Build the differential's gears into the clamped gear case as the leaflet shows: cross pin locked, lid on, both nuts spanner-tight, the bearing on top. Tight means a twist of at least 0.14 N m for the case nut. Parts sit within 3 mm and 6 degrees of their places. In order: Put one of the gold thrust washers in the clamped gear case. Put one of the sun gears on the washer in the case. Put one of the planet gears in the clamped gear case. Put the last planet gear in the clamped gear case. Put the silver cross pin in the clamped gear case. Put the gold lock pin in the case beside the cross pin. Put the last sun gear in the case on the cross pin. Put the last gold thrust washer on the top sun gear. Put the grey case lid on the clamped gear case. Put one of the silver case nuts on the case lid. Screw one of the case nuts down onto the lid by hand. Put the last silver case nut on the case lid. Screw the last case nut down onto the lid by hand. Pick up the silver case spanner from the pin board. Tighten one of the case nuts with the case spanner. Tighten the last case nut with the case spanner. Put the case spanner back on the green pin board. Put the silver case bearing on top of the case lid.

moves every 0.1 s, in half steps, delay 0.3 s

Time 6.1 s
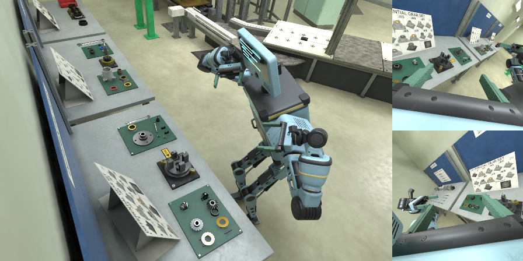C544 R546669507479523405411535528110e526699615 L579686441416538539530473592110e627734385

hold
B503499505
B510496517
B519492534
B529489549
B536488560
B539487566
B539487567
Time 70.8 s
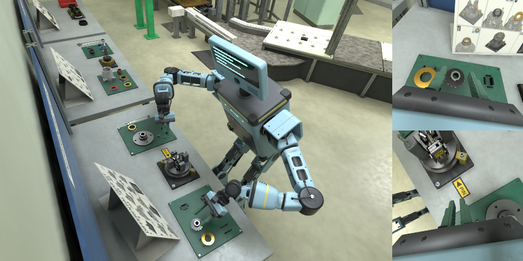C544 R470758511510594468402505483012e472718603 L516769388432564465454500589051e629726388

R465514600516534501500
R465514602516534499503
R465514602516534499500
R465514600514536501500
R468514596514534501500
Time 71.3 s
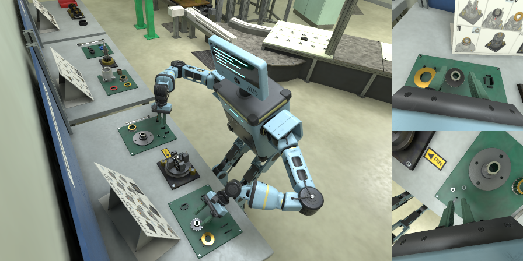C544 R461762538501598479402505517021e481716622 L516769388432564465454500589051e629726388

R472512590514530501503
R480508567510522501500
R487504539506514500500
R493502518
R498502506502502500500
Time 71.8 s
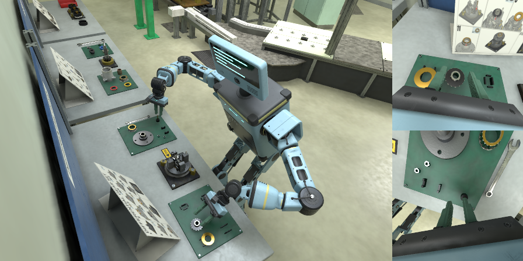C544 R453765564497600492411501546024e491715636 L516769388432564465454500589051e629726388

hold
hold
hold
R498520500
R496536502
R498538502
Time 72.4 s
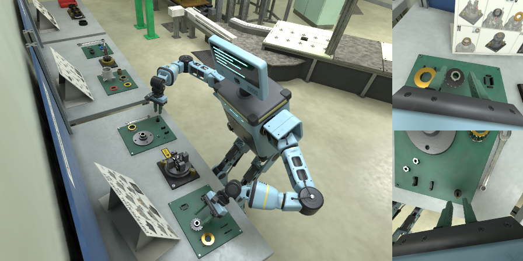C544 R451766568496600494413500550024e493714638 L516769388432564465454500589051e629726388

R500526500
R500512498
hold
R500500500
R500500500500500500476
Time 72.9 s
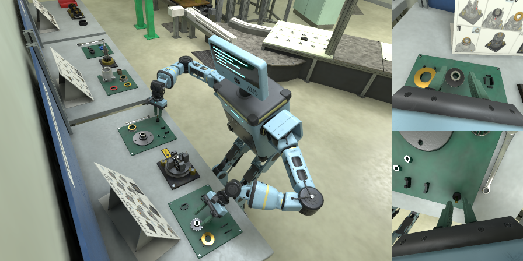C544 R451773568496600494413500550024e493715637 L516769388432564465454500589051e629726388

hold
R500500500
hold
hold
hold
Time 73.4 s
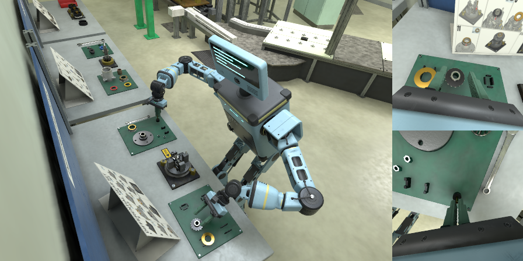C544 R451773568496600494413500550005e493716637 L516769388432564465454500589051e629726388

R500478500
R502458496
R510448475e487486489
R520454447
R525462419
R532474404
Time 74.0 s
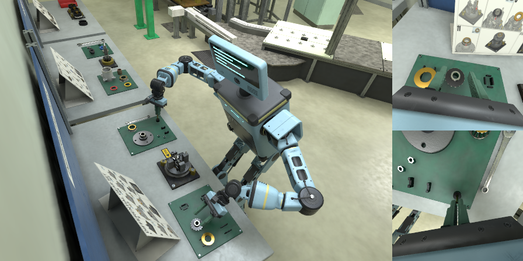C544 R451769567496600494413500550005e493715637 L516769388432564465454500589051e629726388

R535478398500498498500
R535478398
R537478396e452492415
R537478398e456488405
R535478398500498500500e462486403
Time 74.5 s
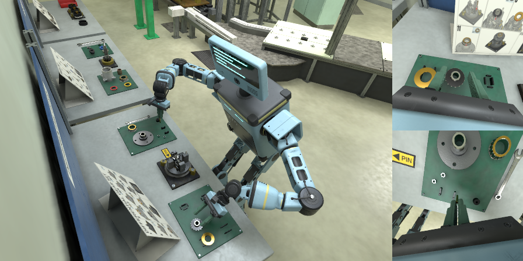C544 R458759546496600494413500549005e481714624 L516769388432564465454500589051e629727388

R535478398
R537478398
R537478398500498500500
R535476398
R535478398
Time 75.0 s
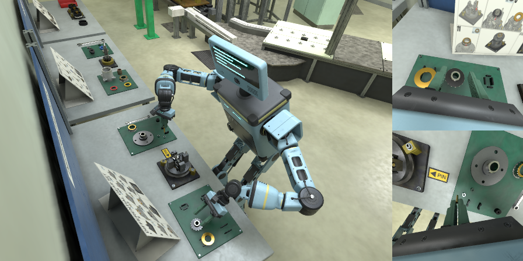C544 R468753518497600495412499548005e470711598 L516769388432564465454500589051e629726388

R535478398
R535480402500498500500
R530484414
R525490431
R514494463
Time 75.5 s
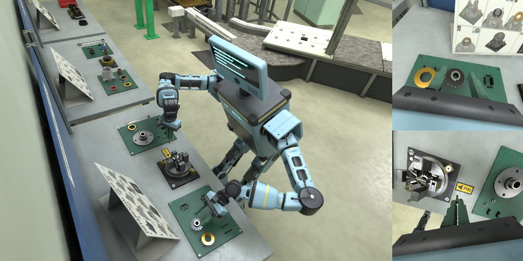C544 R478747490497600495412499548005e468708568 L516769388432564465454500589051e629726388

R503498490
R498500500
hold
hold
hold
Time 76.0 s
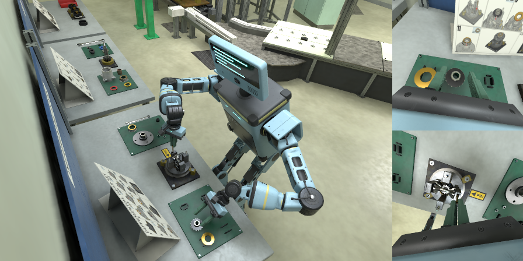C544 R483745476496600495412499547005e471706553 L516769388432564465454500589051e629726388

R500504504
R498508504498500502500
R498510502
R500510502
R500510500
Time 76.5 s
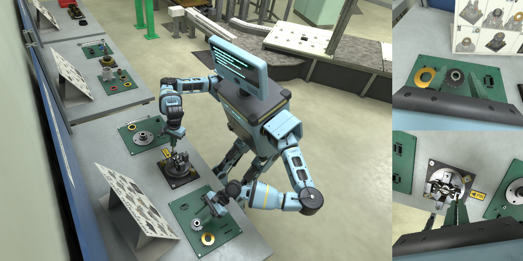C544 R483745476496600495412499547005e471706553 L516769388432564465454500589051e629726388

R500512500
R500520500
R500532500
R498530500e498508506
R500526500
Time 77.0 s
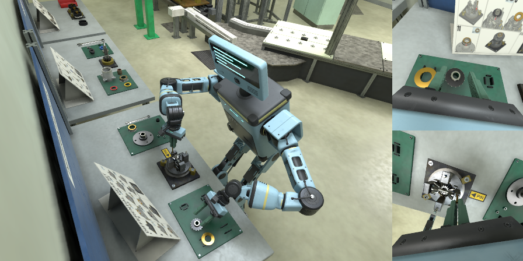C544 R483747476496600494412499547005e471707554 L516769388432564465454500589051e629726388

R500526502
R498526502
R498516500
hold
hold
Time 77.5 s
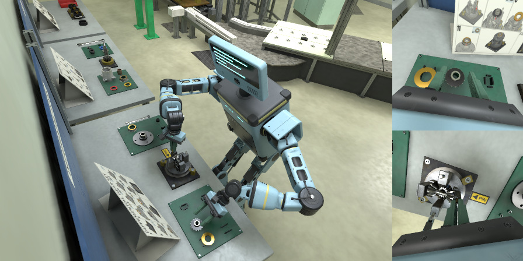C544 R483755476496600494412499547005e471710555 L516769388432564465454500589051e629727388

R498504502500500500515
hold
hold
hold
hold
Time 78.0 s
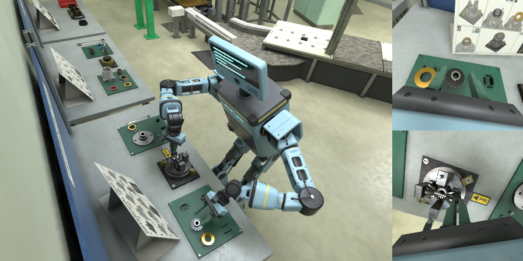C544 R482757477496600494412499547014e470711555 L516769388432564465454500589051e629727388

R504504498
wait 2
L494522496
L490540493
L492542495
L496530498
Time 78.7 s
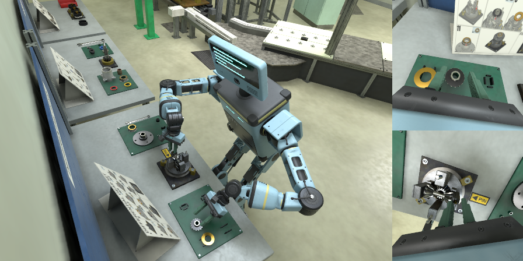C544 R482757477496600494412499547019e470711555 L516769388432564465454500589051e629727388

L500514500
hold
hold
L500500500500500500460
L500502500500500500460
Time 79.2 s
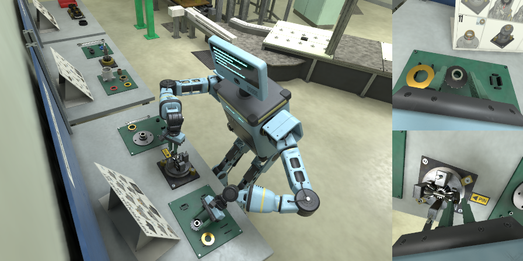C544 R482757477496600494412499547019e470711555 L515777387432564465454500589051e627730389

L500502500500500500460
L500500498500500500472
hold
hold
hold
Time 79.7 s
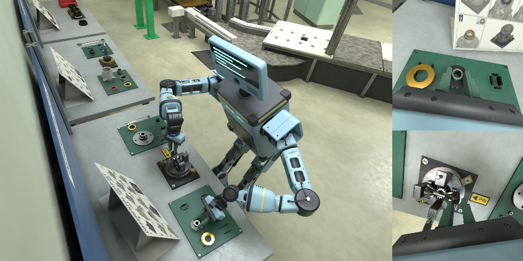C544 R482757477496600494412499547019e470711555 L515778387432564465454500589027e627730389

hold
hold
L500500498
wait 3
R504496498 L500492500
R500486502500500500506 L498482504
R481474519492504505500 L490462525500498500500
R457472539483508511509 L482450553e468492496
R438488558477512517500 L473448580e448500497
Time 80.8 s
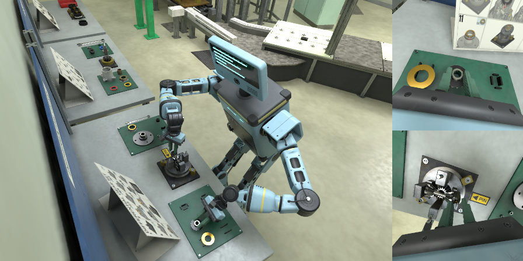C544 R483756476496600494412499547021e470711555 L515777387432564465454500589027e627730389

R429510569475514520505 L468456594500498500500e430512499
R425526573473514520500 L465464602500496500500e414520504
R425528571473514520506 L465462602e405518510
R425528573472514522500 L465462602e399514517
R425530575472514522506 L467462602500498500500e392510525
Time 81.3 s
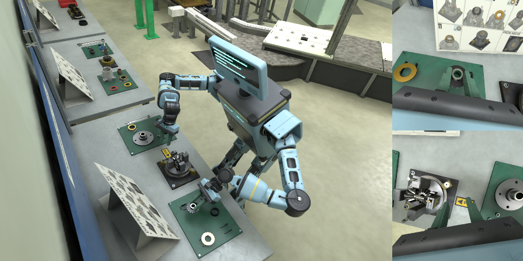C544 R469754490481596478417496555039e467711575 L509765405433565464453500588027e617730388

R425528575470514522500 L467462600e390504533
R425528575472514522506 L465464602500498500500e387502543
R427526573473514520500 L465466602500498500500e387484549
R431524570473512520503 L465466602500498502500e388452551
R446520557479510517500 L467474602500498502500e394428557
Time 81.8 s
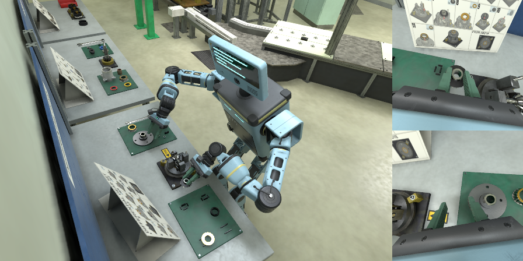C544 R448762510459581458426497567057e473719608 L500755432434565462451501587027e589734393

R463512538487508511500 L467480602500498500500e401424566
R483506519494504506500 L472488586500498500500e422432563
L477494569e442442556
L487498539e470466532
R500498498 Le491488511
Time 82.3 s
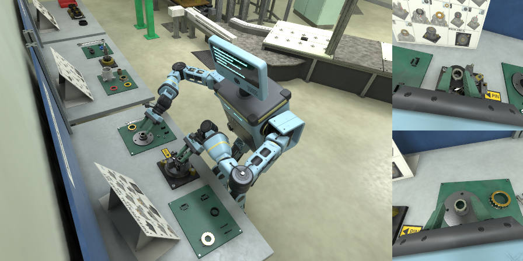C544 R434767524444565449433500574060e484722626 L491748460434564460449501586027e560721408

hold
hold
hold
hold
hold
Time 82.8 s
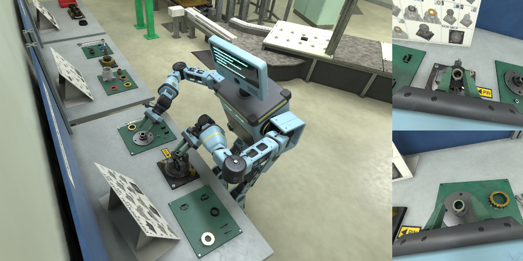C544 R433767524443564449433500574060e485722627 L489748466434564460449501586027e552713416

L502510502e498492504
L502522502e498484504
L500526502e498484504
L500522502e498488504
L500520500e498490504
L500518500e498492502
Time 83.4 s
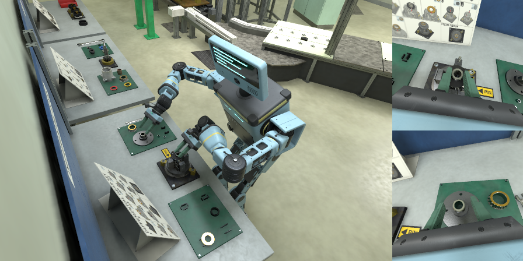C544 R433767524443564449433500574060e485722627 L489751467434564460449501586027e552711416

L500510500e498496502
Le500498500
hold
L500500500
hold
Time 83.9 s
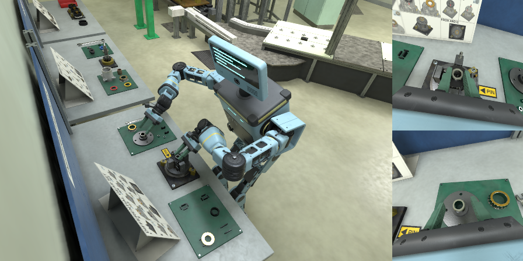C544 R433767524444565449433500574060e484722627 L489756467434564460449501586027e551709416

hold
L500500500500500500510
L500500500500500500509
hold
hold
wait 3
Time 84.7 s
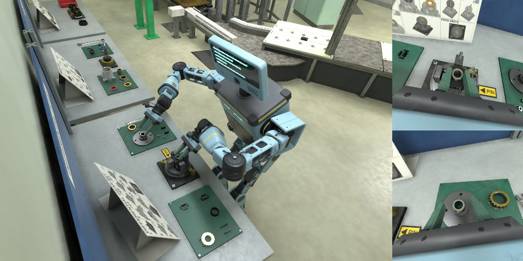C544 R433767524443565449433500574060e484722627 L489756467434564460449501586027e551709416

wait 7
L500500502
hold
hold
hold
L500490500
L502478496500500500504
L512468473500502498500
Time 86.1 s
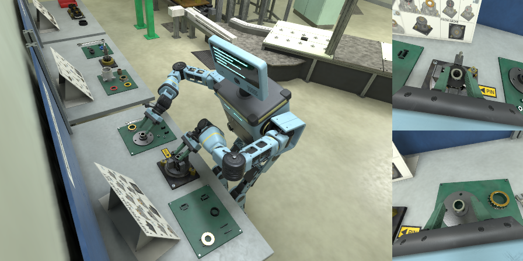C544 R433767525443565449433500574060e484722627 L489756467434564460449501586036e551709417

L524470443502504498506
L533486420502508496500e577486427
L538502404502510494505e597492420
L541514400502510494500e609504423
L541522400502510496503e617512432
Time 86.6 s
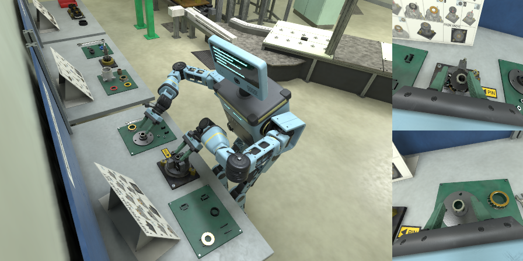C544 R433767525443564449433500574060e485722627 L491750461434565461450501587046e557706411

L541530400502510494500e620516442
L541528402502510496504e621514456
L541528400502508496500e616512470
L541528402500508494503e616512476
L543532401502510494500e611510487
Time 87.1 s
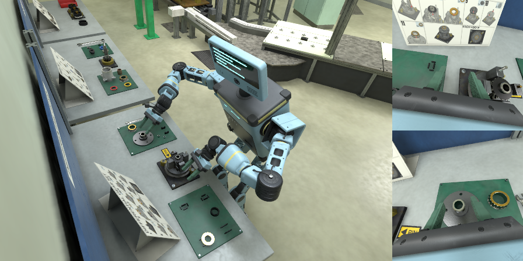C544 R433767525444565449433500574060e484722627 L502754435434569469459501591054e586707391

L541528400502510496503
L541528400502510496500
L543530403502510494504
L543528403502508494500
L541528402500508494500
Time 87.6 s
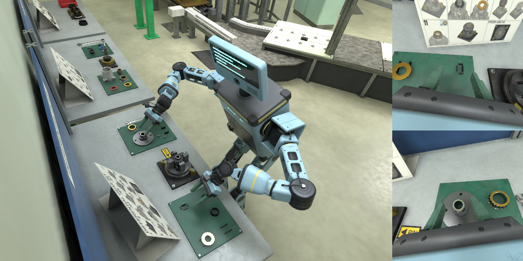C544 R433767525443565449433500574060e484722627 L513762408435572476467501594064e617710386

L538528404500510494500
L536526414502510496504e532496506
L528520434
R500500500 L517510459500504498500
L509506481
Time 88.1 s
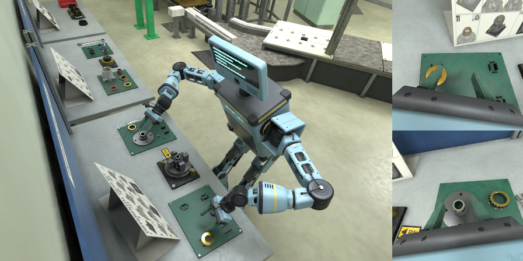C544 R433767525443564449433500574060e485722627 L523770381437576484475500597068e634713388

hold
hold
hold
hold
L494520500
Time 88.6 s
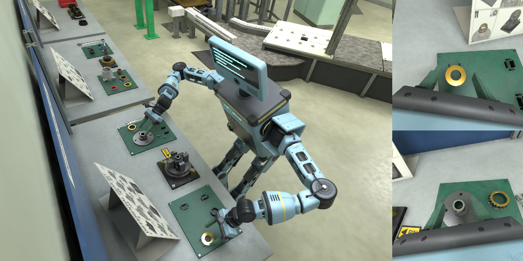C544 R433767524443565449433500574060e484722627 L528773371437577487479500598072e637712389

L490540497
L492540497
L496528500
L500514502
hold
hold
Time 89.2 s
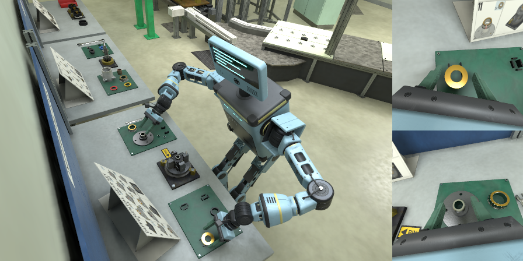C544 R433767524443565449433500574060e484722627 L526779371437577487479500598072e634714388

L500500498500500500460
L500500498500500500460
L500500500500500500460
L500500502500500500460
L500500500500500500490
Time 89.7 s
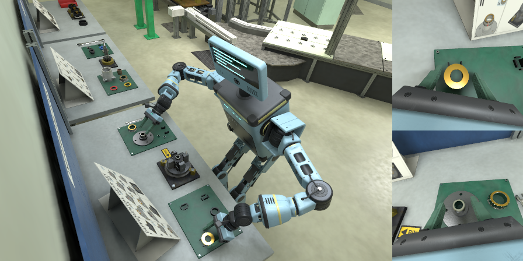C544 R433767524443565449433500574060e484722627 L526781371437577487479500598068e634714388

L500500500500500500490
L500500500500500500490
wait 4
L500492500
L498482504
L490466523500504500500
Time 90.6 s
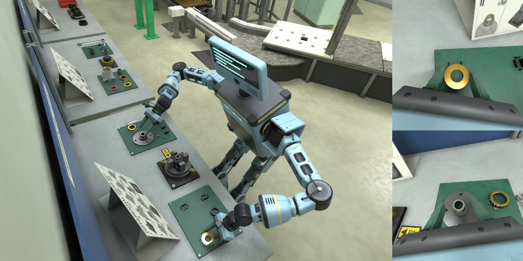C544 R433767524443565449433500574060e484722627 L526781371437577487479500598056e634714388

L481456547500506500500
L469460572500510500500
L462468590500512500500
L460474596500514500500e462488494
L459474598500514500500e458488493
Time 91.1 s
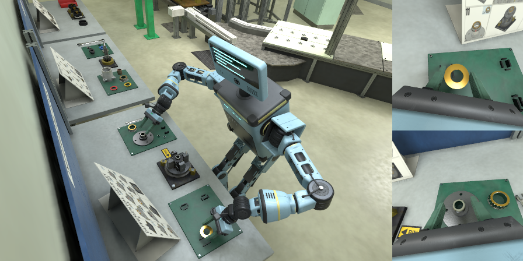C544 R433767524443565449433500574060e484722627 L523773378437577488482500598056e634713388

L461474598500514500500e448484495
L462476596502514500500
L460470596500514500500
L462472596500514500500
L461474598500514500500
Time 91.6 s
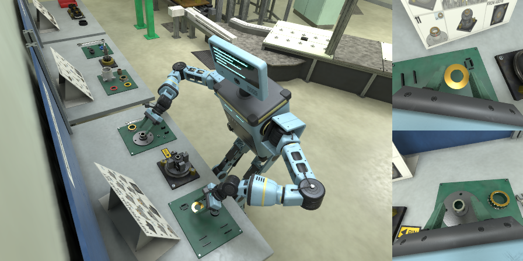C544 R433767524444565449433500574060e484722627 L513766404436577496494500600056e624710386

L459474598502514500500e425482507
L462474596502512500500e425478511
L461472598500514500500e421476517
L462474596500514500500e420480521
L462476596500514500500e416482529
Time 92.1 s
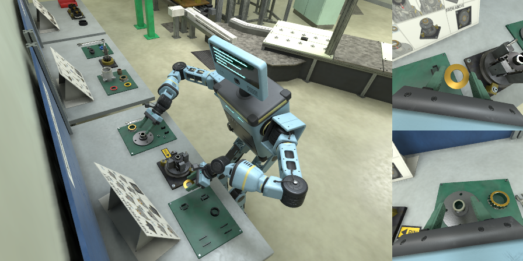C544 R433767524443565449433500574060e484722627 L503758430436577505507500600056e606707387

L461480598500514500500e418484533
L461480598500514502500e419486537
L467490582500510500500e432496534
L476498563502508500500e448498531
L486496535e473494518
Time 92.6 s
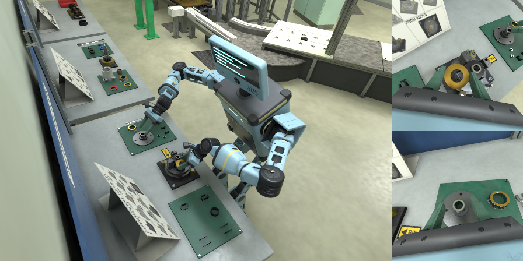C544 R433767524443564449433500574060e485722627 L493752457438577513520500598056e583701393

Le492500505
hold
hold
hold
hold
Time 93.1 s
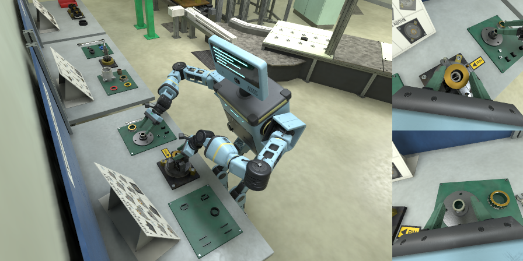C544 R433768524444565449433500574060e484722627 L488752468438577516525499597056e571700400

L502512500498502500500
L502524498
L500526500
L500520500
L500510500
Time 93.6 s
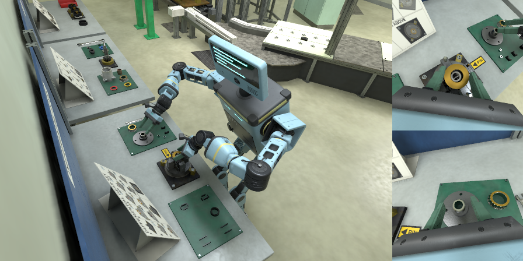C544 R433767525443565449433500574060e484722627 L488753468438577516526500597056e572700399

hold
hold
L500500500500500500510
L500500500500500500508
hold
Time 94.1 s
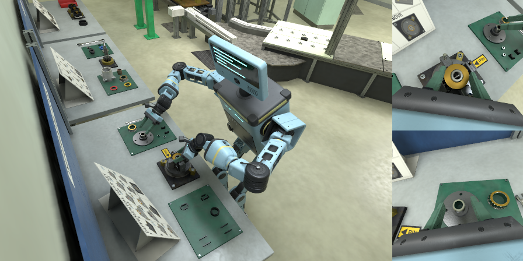C544 R433767524443565449433500574060e484722627 L488756468438577516526500597056e571703399

hold
hold
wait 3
R494522494
R491544487
R493544491
